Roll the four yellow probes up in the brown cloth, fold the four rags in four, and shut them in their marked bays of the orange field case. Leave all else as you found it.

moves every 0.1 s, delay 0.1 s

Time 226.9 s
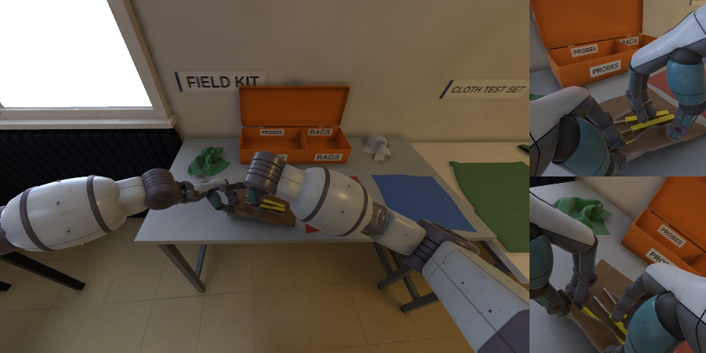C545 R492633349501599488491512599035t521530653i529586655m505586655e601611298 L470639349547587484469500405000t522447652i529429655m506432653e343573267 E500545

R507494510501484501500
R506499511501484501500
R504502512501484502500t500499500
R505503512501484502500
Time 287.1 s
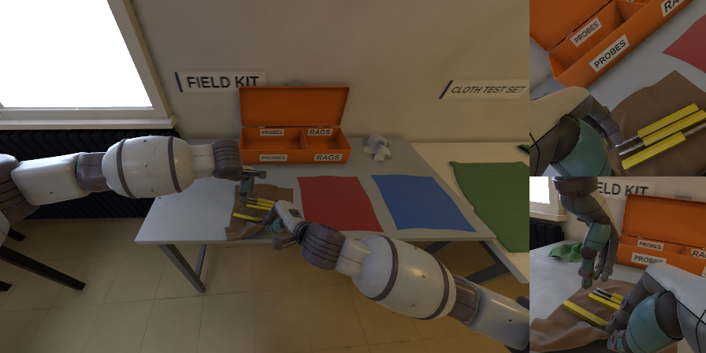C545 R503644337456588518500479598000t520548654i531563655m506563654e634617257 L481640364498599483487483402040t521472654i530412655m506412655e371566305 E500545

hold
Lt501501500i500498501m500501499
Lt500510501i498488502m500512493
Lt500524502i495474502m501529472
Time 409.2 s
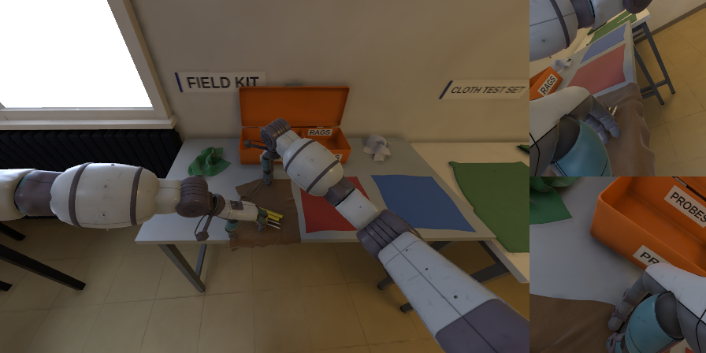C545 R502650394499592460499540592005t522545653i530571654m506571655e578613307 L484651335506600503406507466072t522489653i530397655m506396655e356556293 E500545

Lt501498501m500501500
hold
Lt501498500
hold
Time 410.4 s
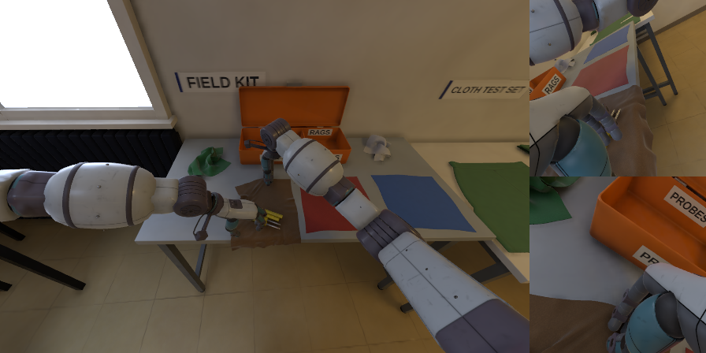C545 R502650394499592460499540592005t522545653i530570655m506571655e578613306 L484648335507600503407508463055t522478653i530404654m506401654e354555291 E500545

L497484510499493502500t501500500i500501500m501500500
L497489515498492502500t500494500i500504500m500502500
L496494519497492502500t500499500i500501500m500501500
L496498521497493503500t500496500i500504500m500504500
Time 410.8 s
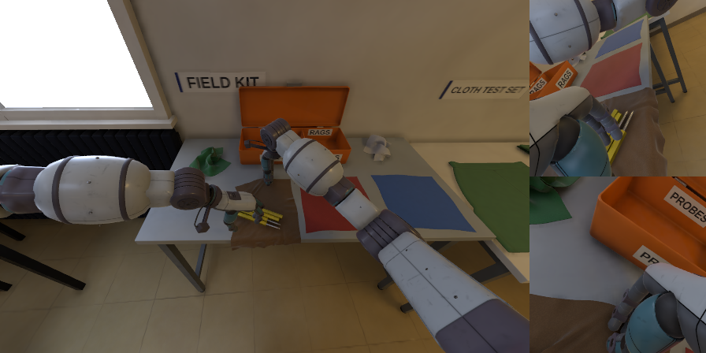C545 R502650394499592460499540592005t522545653i530571655m506571655e578613307 L483642338505600502411505454057t522480653i530404655m506401654e354554290 E500545

L496500522498493503500t500496500i500504500m500505500e508495510
Ri499502501 L496501522498493503500i500505500m500506500
L496501522498493503500t500496500i500505500m500505500
Ri500503501 L496500521498493503500t500496500i500505500m500505500
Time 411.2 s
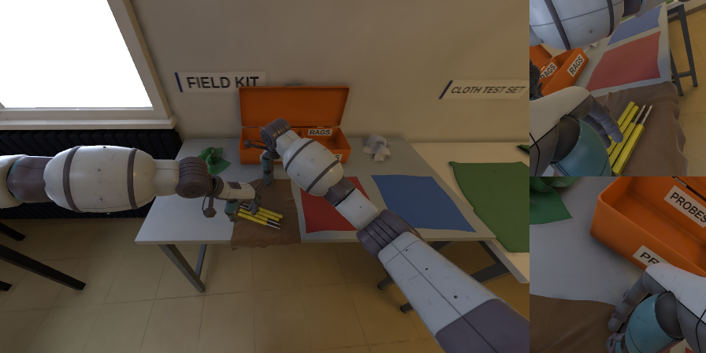C545 R502650394499592460499540592005t522545653i530570655m506571655e578613307 L481641347501600498416500445047t522475653i530410655m506407654e356552294 E500545

L496500521498493503500i500504500m500505500
L496500522498494503500t499496500i500504500m500505500
L496500522498494503500t499496500i500504500m500505500
L496500522498493503500t500496500i500504500m500505500
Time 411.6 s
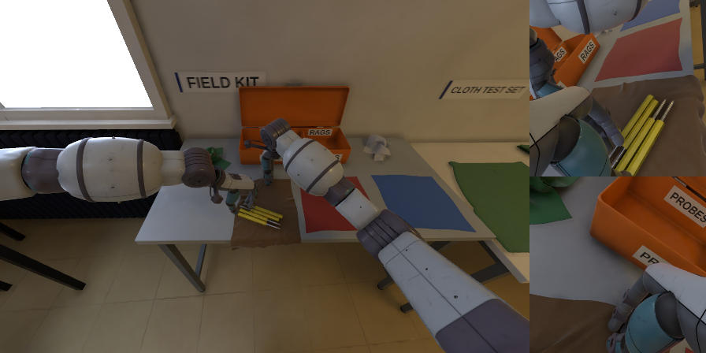C545 R502650394499592460499540592005t522545653i529570655m506571655e578613307 L479641355498600494422495437037t522471653i530415655m506413654e359552297 E500545

L496501521498493503500t500495500i500504500m500505500e511496511
L496501522498493503500t500495500i500504500m500505500e511495511
L496500522498493503500t500495500i500504500m500505500e511496511
L496500522498493503500t500495500i500504500m500505500
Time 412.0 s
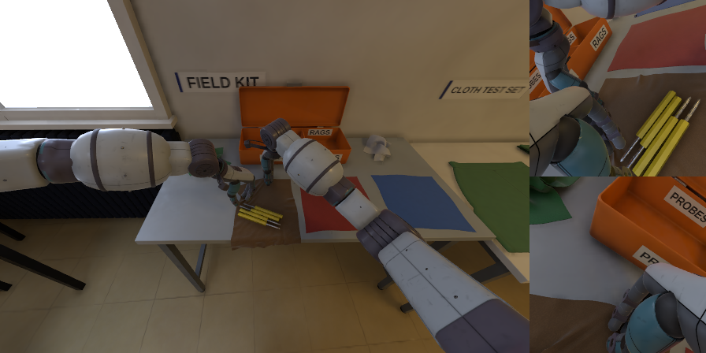C545 R502650394499592460499540592005t522545653i529570655m506571655e578613307 L477642364495599491429490431025t521466653i530420655m506420654e363550302 E500545

Ri501503500 L496501522498494503500t500495500i500504500m500504500
L496501522498494503500t500497499i500503499m500501500
L496502521498494503500t501490497i500508498m500503499
Ri500503501 L497504521498494503500t500498500i500503500m500503500
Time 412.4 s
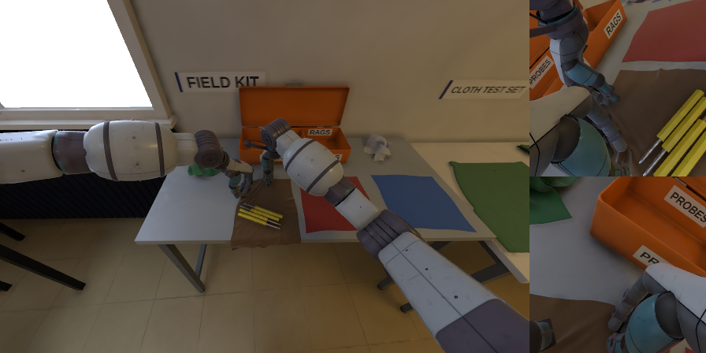C545 R502650394499592460499540592005t522545653i530571654m506571655e578613306 L475642373492599486436484425014t522460653i530425654m506425654e368550305 E500545

L497508520499494503500t499499501i500502501m500504500e513500510
L497511518499495503500t499500502e512501509
L498513513t500498500i500502500m500501500e509503507
L499514507t501490497i500507498m500504499
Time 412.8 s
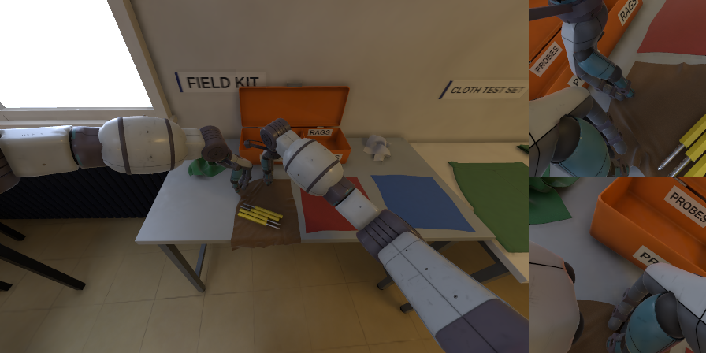C545 R502650394499592460499540592006t522545653i530572655m506571655e578613307 L474644381489598483443480420007t521457653i530429655m506428654e373550310 E500545

Ri500502501 L500511504t500499500i500499500m500501500
L500507503i500498501
Li500497501m500498501
Li500499500
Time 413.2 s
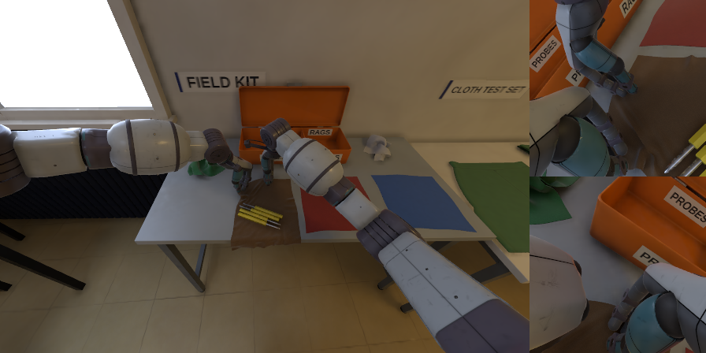C545 R502650394499592460499540592005t522545653i530571655m506571655e578613307 L474649383489598483444479420003t521453653i530430655m506430654e375552311 E500545

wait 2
Ri500502501
hold
L500502500
L500503500
L500503501
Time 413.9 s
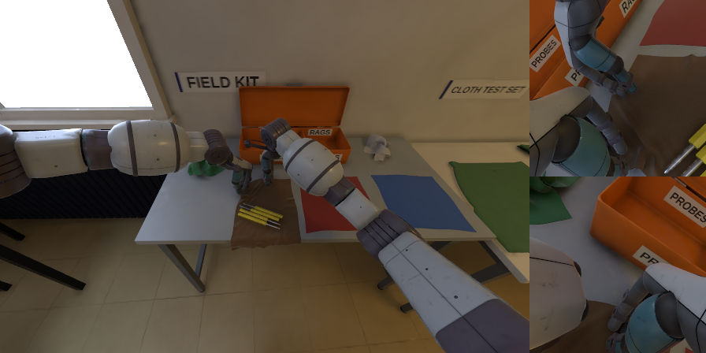C545 R502650394499592460499540592005t522545653i530571655m506571655e578613307 L474649383489598483444480420005t521454653i530429655m506429655e374552311 E500545

L500503501
L500503500
L500504500
L500503500
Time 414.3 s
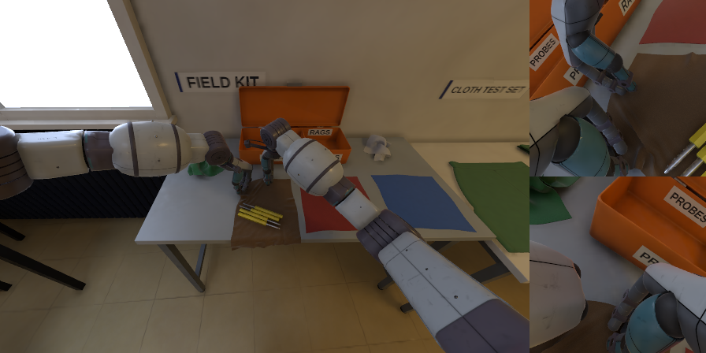C545 R502650394499592460499540592005t522545653i530570655m506571655e578613307 L474650383489598483444479420005t521454653i530429655m506429655e375553311 E500545

Ri500502500 L500503500
R500500500 L500500500
hold
hold
hold
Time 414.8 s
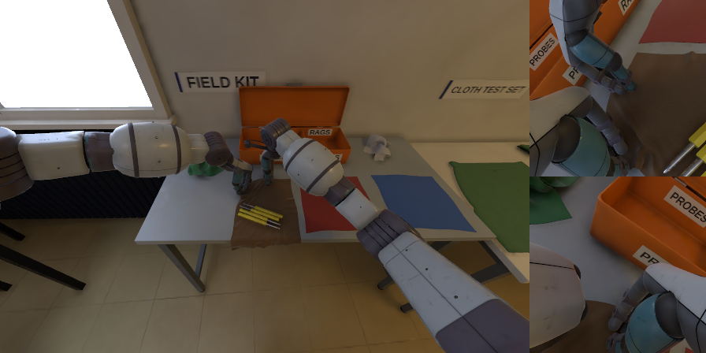C545 R502650394499592460499540592005t522545653i530571655m506571655e578613307 L474651383489598483444480420005t521454653i530430654m506429655e375554311 E500545

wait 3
R500502500 L500502500
R500503499 L500503500
R500504499 L500503499
R500504499i500501501 L499503499
hold
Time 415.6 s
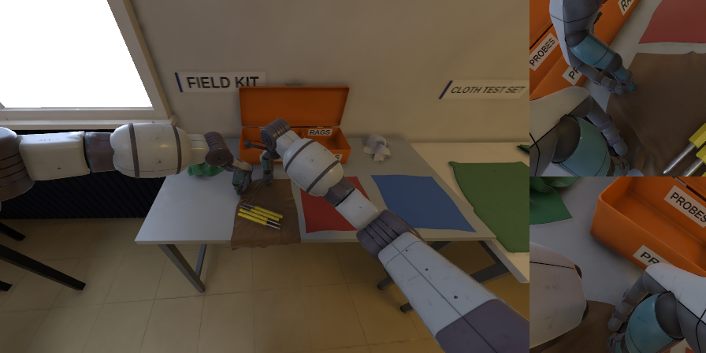C545 R502650394499592460499540592005t522545653i530570654m506571655e578613307 L474651383489598483444480420004t521454653i530431654m506429655e375554311 E500545

L499503500i500498501
hold
Ri500504501 Li500497501
Rm499500500
L499503501
Ri500504501 L499503502i500496501
Ri500505501 L499503503
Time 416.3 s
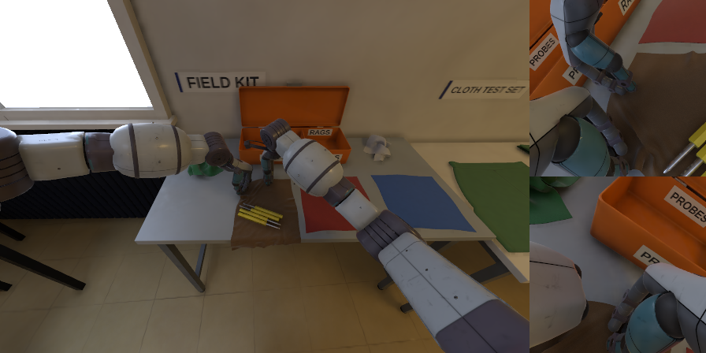C545 R502650394499592461499539592004t522545653i530569654m505570654e578613307 L474651383489598483444480420004t521454653i530431654m506429654e375554311 E500545

Rm500501500 L498503504
L498503506i501495502
Rm501501500 L497503507m499500500
Ri500505502 L498503507i500494502
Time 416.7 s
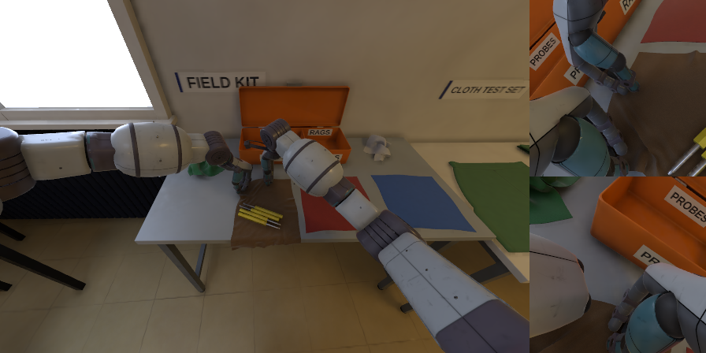C545 R502650394499592460499540592005t522545653i530570654m505571654e578614307 L473651385489598483444480420004t521454653i530431654m506429654e375554311 E500545

L498503507
L498503507
L498503507i500494502m501500500
L498503507i500494502
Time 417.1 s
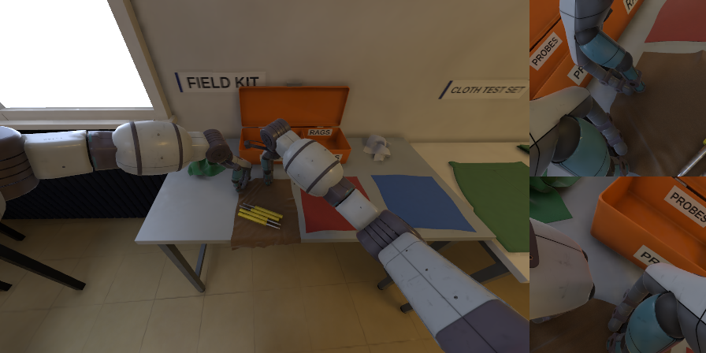C545 R502650394499592460499539592005t522545653i529570654m506571654e578614307 L473651388489598483444480420004t521454653i530430654m505429654e376554312 E500545

Ri501506501 L498503507i500494502
L498504506i500494501
L498504506
Ri500506502 L498503507
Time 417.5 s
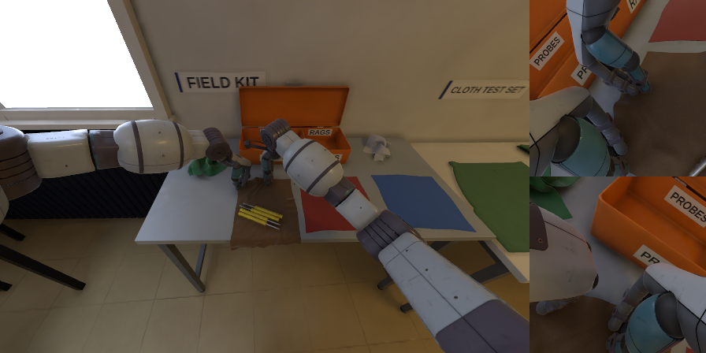C545 R502650394499592460499540592005t522545653i530570654m506571654e578614307 L472651390489598483444480420004t521454653i530430654m506429654e377555312 E500545

Rm499500500 L497503507
L497503507
L498504507i501495502
L498504507
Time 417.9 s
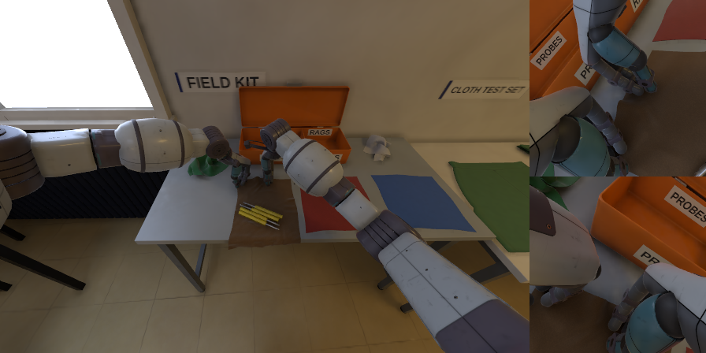C545 R502650394499592460499540592005t522545653i530570654m505571654e578613307 L471651392489598483444480420005t521454653i530428655m506429654e377555313 E500545

Rm501500500 L498504507
L497504506i500495501
L498504505
L498503504
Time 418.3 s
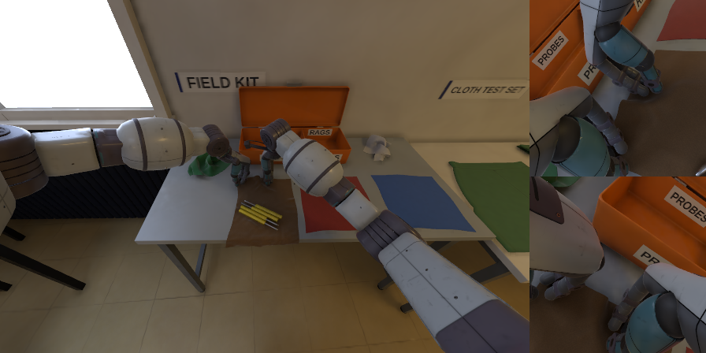C545 R502650394499592460499540592005t522545653i530570654m506571654e578614307 L471651395489598483444480420005t521454653i530429655m506429654e379555314 E500545

Ri501506502
L499503502
hold
Li499496501
Li499497501
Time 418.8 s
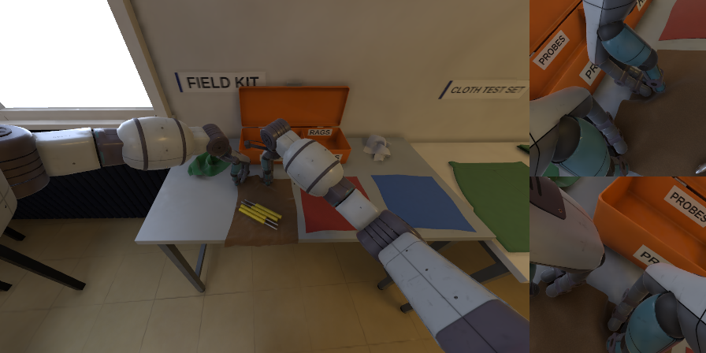C545 R502650394499592460499540592005t522545653i530570654m506571654e578613307 L471651396489598483444480420005t521454653i530428655m506429654e379555314 E500545

L499501501500500500500
Ri500507502 L498499501500500499500
L496497500500499498500
L494491500499499496500i501500500
L492486498499499495500t500502500i501501499m500498500
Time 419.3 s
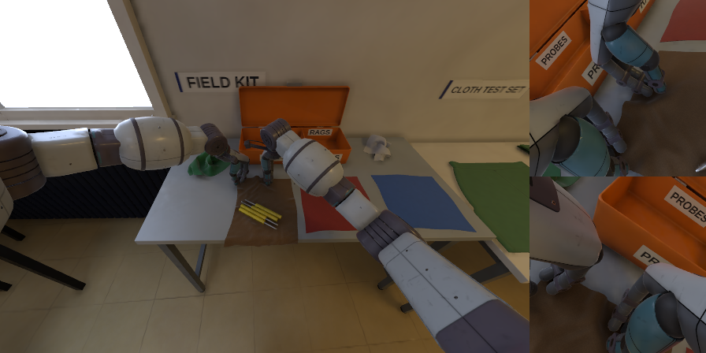C545 R502650394499592460499540592005t522545653i530570654m506571654e578613306 L470650395491598483444481420006t521454653i529426656m506429654e378555313 E500545

L492483492500501493500i500502499
L494485485501504493500
L496489479502506494500t500503500i500499500m500498500
L499494475502508496500t500502500e481497484
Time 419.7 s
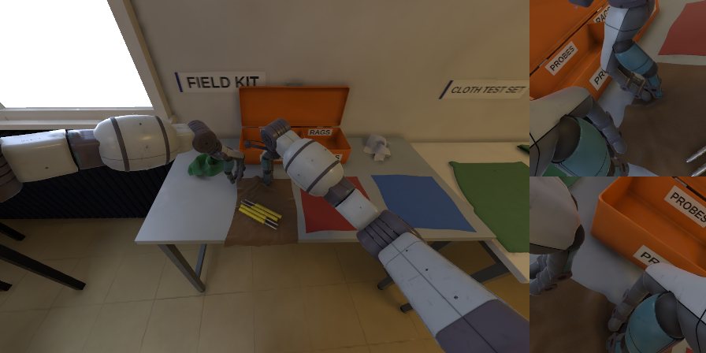C545 R502650394499592460499540592005t522545653i530570655m506571654e578613307 L467643391499599484440487421008t521456653i530427655m506427654e370555307 E500545

Ri500507502 L501497474502509497500t500504500i500496500m500496500e484498486
L502498474502509497500t500501500i500498500m500498500e486499487
L502500474502508497500t500504500i500496500m500496500
Ri500508502 L501499474502508498500t500502500i500499500m500499500
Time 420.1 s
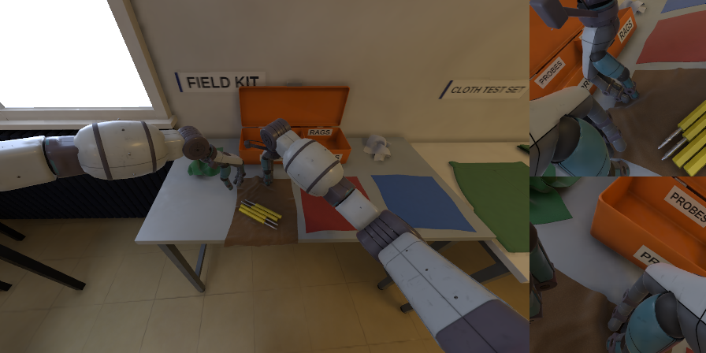C545 R502650394499592460499540592005t522545653i530570655m506571654e578613306 L468642380501599488430493429015t521460653i530424655m506424654e363554301 E500545

L502498474502508498500t500505500i500496500m500496500
L502498474502509498500t500501500i500499500m500499500
L503499474502509497500t501504500i500496500m500496500
L503500475502509497500t501501500i500498500m500499500e490499489
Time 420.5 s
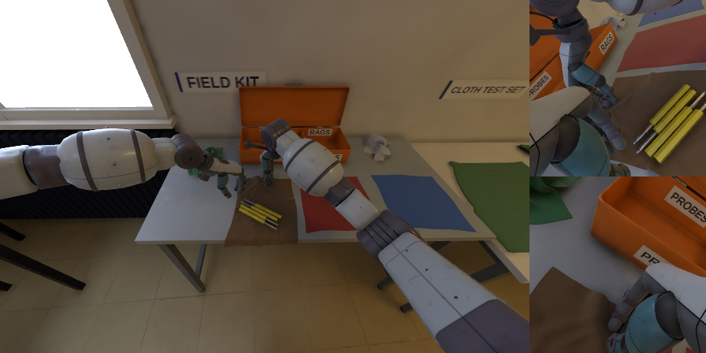C545 R502650394499592460499540592005t522545653i530571655m506571654e578613306 L469640369503600492421498439022t521464653i530421655m506420654e356555294 E500545

L505501474501509498500t500504500i500495500m500496500
L507501475502510498500t500501500i500499500m500499500
L509501476502510498500t500504500i500496500m500496500
L509503476502510498500t500502500i500499500m500499500
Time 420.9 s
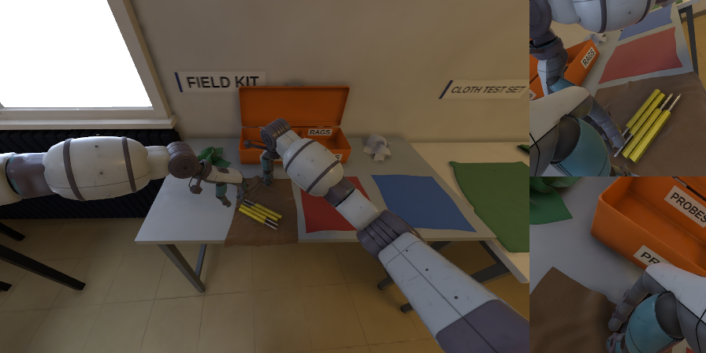C545 R502650394499592460499540592005t522545653i530571655m506571654e578613306 L471640359505600495414502448028t521466653i530417655m506418654e354554291 E500545

L510503476502510499500t500504500i500496500m500496500
L510503477502510499500t500501500i500499500m500499500
Ri501508503 L510502477502510498500t500504500i500497500m500496500e499500498
L509503477502511498500t500502500i500499500m500499500
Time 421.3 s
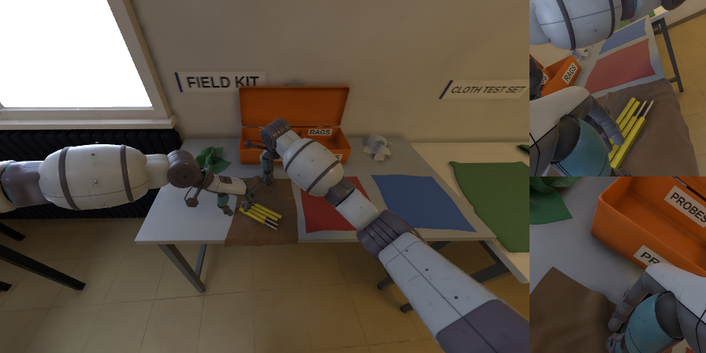C545 R502650394499592460499540592005t522545653i530571655m506571654e578613306 L475641350506600498408505461034t521469653i530414655m506415654e353556289 E500545

L509502477502511498500t500504500i500497500m500496500
L510504476502510498500t500501500i500499500m500499500
L510506477502509499500t500503500i500497500m500497500
Ri500508501 L509510480502509499500t500501500i500499500m500499500
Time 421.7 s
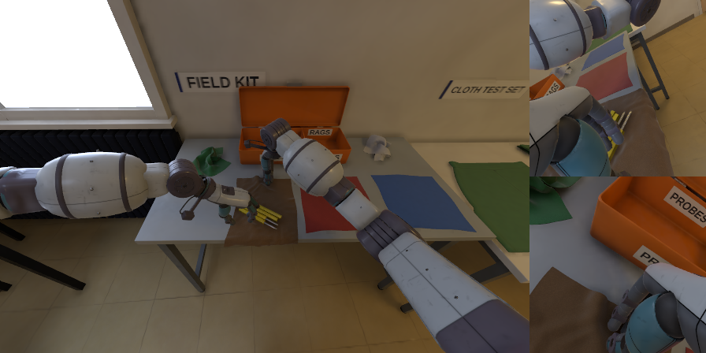C545 R502650394499592460499540592005t522545653i530570655m506571654e578613307 L479643340508600501403508475040t521472653i530412655m506411654e352557288 E500545

L506513486501507499500t500502500i500498500m500498500
L503515492500504499500
L501513497
L500509499
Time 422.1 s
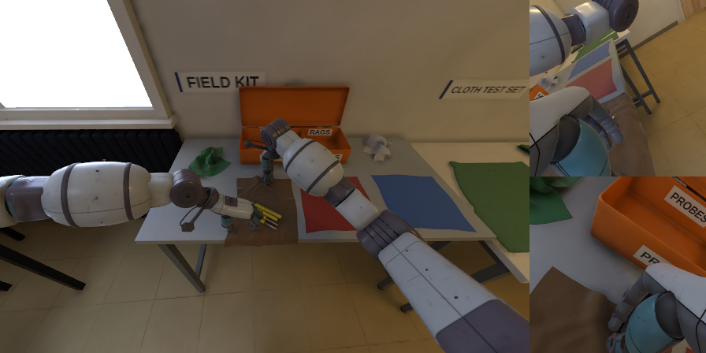C545 R502650394499592460499540592005t522545653i530571654m506571654e578613306 L481648334509600502402510483044t521474653i530410655m506409654e352560287 E500545

L500505500e502499502
hold
hold
hold
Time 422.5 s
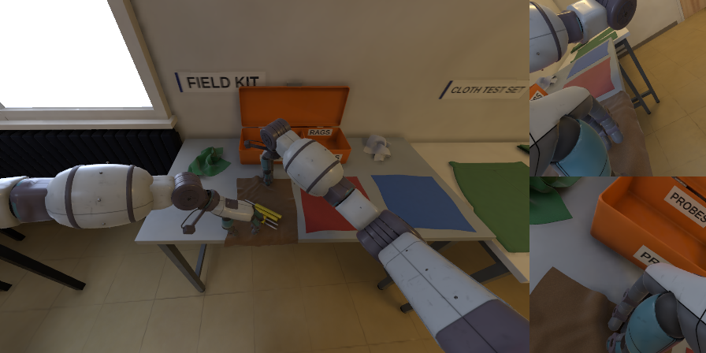C545 R502650394499592460499540592005t522545653i530571654m506571654e578613307 L481650334509600501402510483044t521474653i530410655m506409654e353561288 E500545

hold
L500501501
L500503501
Ri501507502 L500504501
L500504501
L500503501
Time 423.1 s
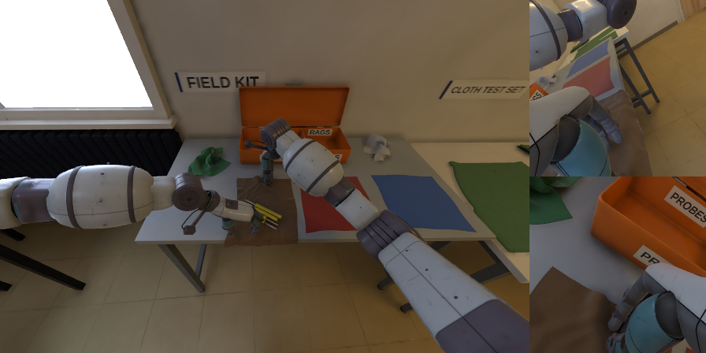C545 R502650394499592460499540592005t522545653i530571654m506571654e578613306 L481651335509600501402510483044t521474653i530410655m506409654e353561288 E500545

L500503500
L499503500
R500501501500500500500 L500500501t501501500
L500500501
Ri500506502
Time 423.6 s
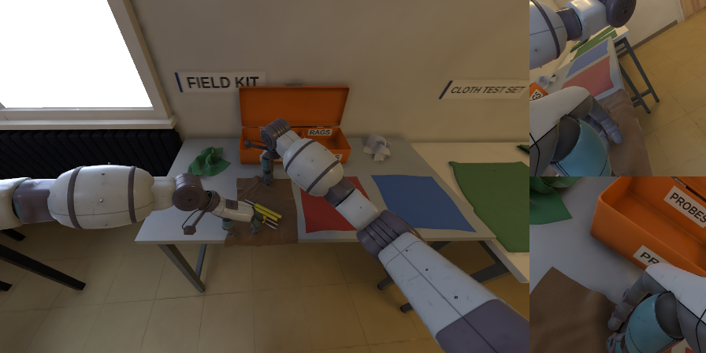C545 R502650394499592461499539592006t522545653i530572655m506571654e578613307 L481651335509600501402509483045t521474653i530410655m506409654e353561288 E500545

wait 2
Ri500504501
L500501500i500499500m500499500
L500501500500499500500t500501500i500498500
Ri500503501 L501502500500498500500i500499500
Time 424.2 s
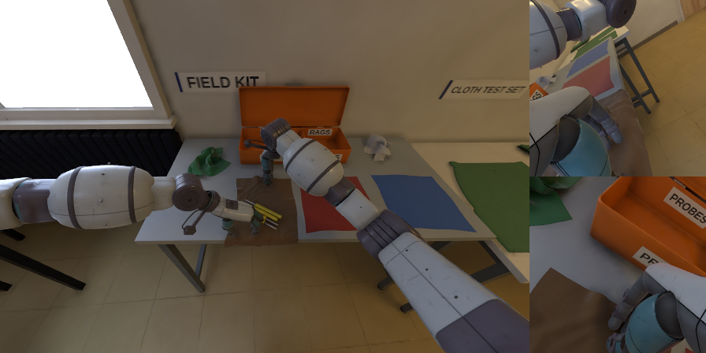C545 R502650394499592461499539592006t522545653i530572655m506571654e578613306 L481651335509600502402510483046t522475653i530409655m506409655e353562288 E500545

L501503501500497500500t500503500i500498500m500498500
L502503501500497500500t500502500i499500500m500499500
Ri499502501 L502503502500497500500t500505500i500497500m500497500
L502502502500497500500t500503500i500499500m500499500
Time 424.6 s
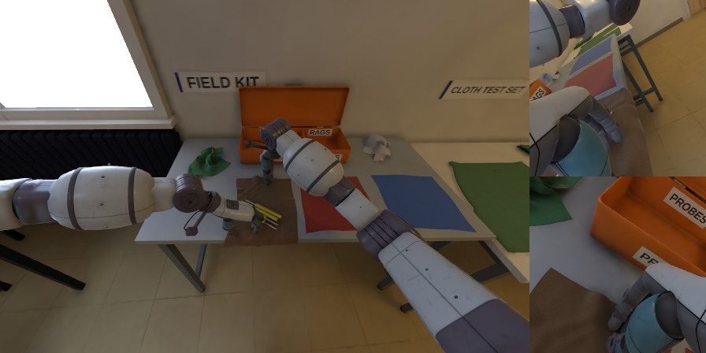C545 R502650394499592461499539592006t522545653i530572655m506571654e578613307 L482651335509600502403509479049t521477653i530407655m506407655e353562288 E500545

L501502502500497500500t500505500i500497500m500497500
Ri500502500 L501502501500497500500t500503501i500499500m500499500
L501503501500497500500t500506501i500497500m500497500
Ri501502500 L501503501500497500500t501504501i500499500m500499500
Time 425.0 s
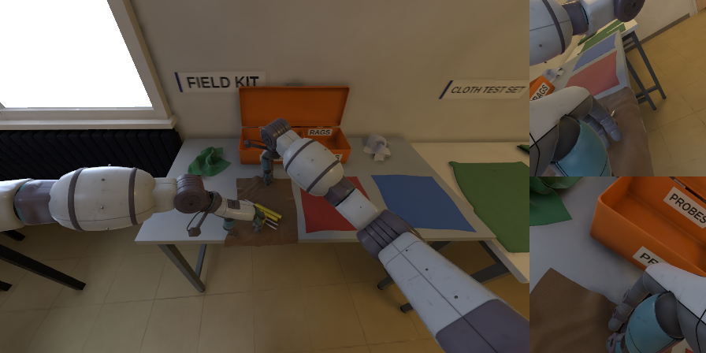C545 R502650394499592461499539592005t522545653i529571655m506571654e578613306 L483651335508600502403508475055t521480653i530405655m506405655e353562288 E500545

L501503501500497500500t501507500i500496500m500497500
L501502502500497500500t501504500i500499500m500500499
L501502502500496499500t501507500i500497500m500497500
L501502502500496499500t501504500i500499500m500499500
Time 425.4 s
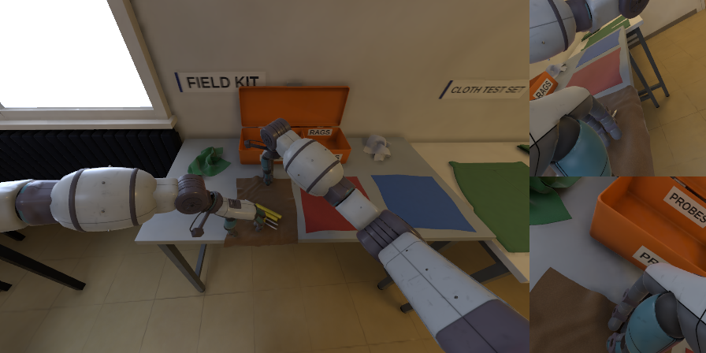C545 R502650394499592461499539592005t522545653i530571655m506571654e578613306 L483651336507600502404508471061t521484653i530402655m506403654e354563288 E500545

L501503501500497500500t501507499i500496500m500496500
L502503501500497500500t501504500i500499500m500499500
L502502502500497500500t501507500i500496500m500496500
Ri500501500 L502502502500497500500t501504500i500499500m500498500
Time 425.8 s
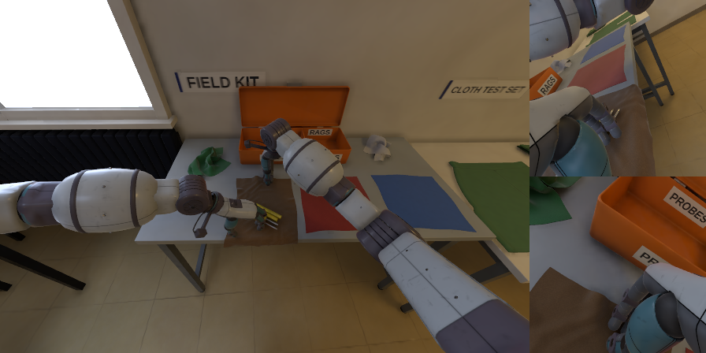C545 R502650394499592461499539592005t522545653i530571655m506571654e578613306 L484651337507600502406507466070t521489653i530399655m506399654e354564288 E500545

L501502502501497500500t501506500i500496500m500495500
L501502502501497500500t500503500i500498500m500498500
Ri500501501 L501502502500497500500t500505500i500496500m500495500
L502503502500497499500t500503500i500498500
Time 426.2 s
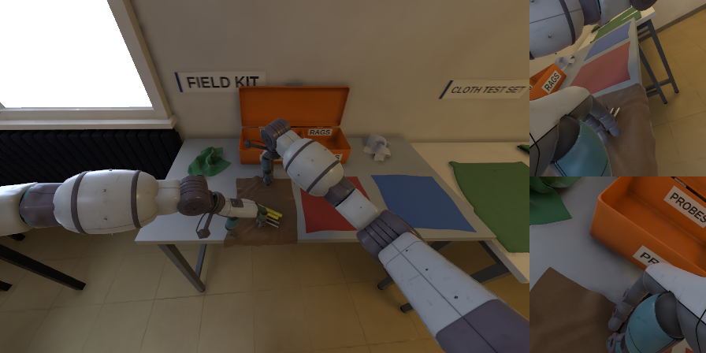C545 R502650394499592461499539592005t522545653i530571654m506571654e578613306 L484651337506600503407507463076t522493653i530396655m506396654e354565288 E500545

L502502502500497499500t500505500i500496500m500494500
R500501500 L501502502500496500500t500502500i500498500
L501503502500496500500t500503500i500496500m500494500
L501502502500497500500
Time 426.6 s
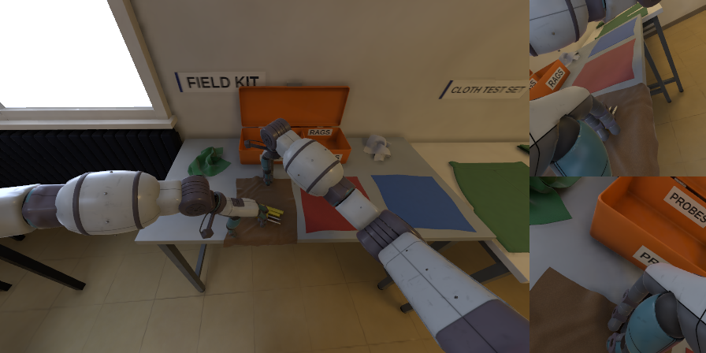C545 R502650394499592461499539592005t522545653i530570655m506571654e578613306 L485651338506600502410506458086t521496653i530392655m506389654e355567288 E500545

L501502502500497500500t501503500i500497500m500495500
Ri500502500 L501502503501497499500t501503500i500498500
L501502503501497499500t501504500i500497500m500496500
L501503503500497500500
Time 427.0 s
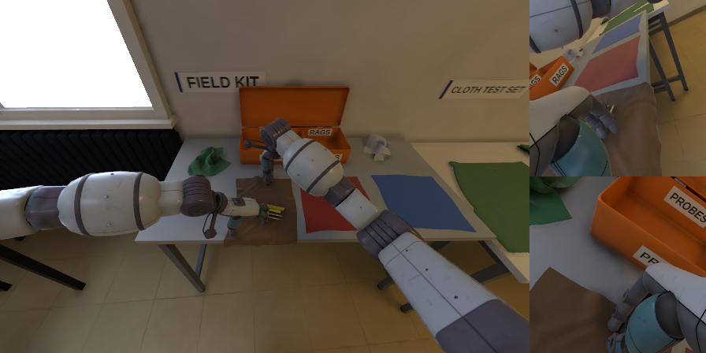C545 R502650394499592461499539592005t522545653i530571655m506571654e578613306 L485651339506600503411506455092t521499653i530388655m506385654e355568288 E500545

L501503503500497500500t501503500i500497500m500496500
L501502503500496500500
L501502502500496500500t501503500i500497500m500497500
L501502502500497499500
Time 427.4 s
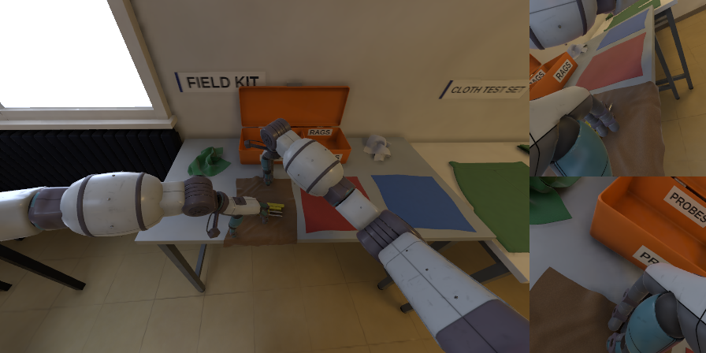C545 R502650394499592460499539592005t522545653i530571654m506571654e578613306 L486651340505600502413505450100t521503653i530385655m506381654e356570289 E500545

L500502503500497499500t501503500i500497500m500497500
L500502503501497500500
L501503503501496500500t501503500i500497499m499497500
L501502503500497500500
